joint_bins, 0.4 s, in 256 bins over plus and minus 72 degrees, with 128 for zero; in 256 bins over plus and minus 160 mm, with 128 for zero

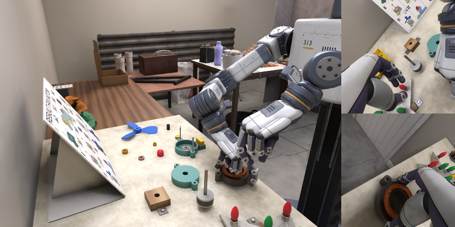R joints 62 2 -63 60 86 -81 -66, 538 105 26, 0 0 -100, -41 91 0, 96, tips 15 -9 124, 24 102 125, 6 104 125, -10 40 66, -21 39 60. L joints 81 58 -76 107 69 -64 31, 586 227 162, 0 0 -100, -94 35 0, 14, tips 15 -32 124, 24 -61 125, 6 -62 125, -10 -40 65, -21 -39 59. Torso joints 665. Base. Camera 942 578 462, -36 -85 -38, -92 40 -2

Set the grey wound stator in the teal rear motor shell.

128 128 128 128 128 128 128 226 128 132 128 128 130 128 128 123 128 128 128 128 128 128 128 128 128 128 128 128 128 128 37 128 128 128 128 128 128 128 128 128 128 128 128 128 128 128 128 128 128 128
